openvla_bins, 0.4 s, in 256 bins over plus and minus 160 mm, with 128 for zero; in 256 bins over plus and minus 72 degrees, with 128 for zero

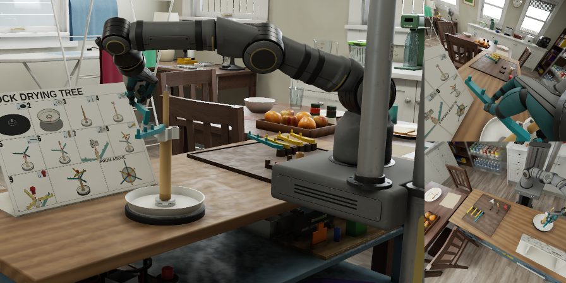R -181 -96 1560, -31 78 55, 81 -9 58, 1, tips 16 30 104, 13 48 106, 5 37 52. Base. Camera 495, 2 -98 -21

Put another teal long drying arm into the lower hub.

130 128 127 133 111 114 0 128 128 128 128 128 128 128 128 128 128 128 128
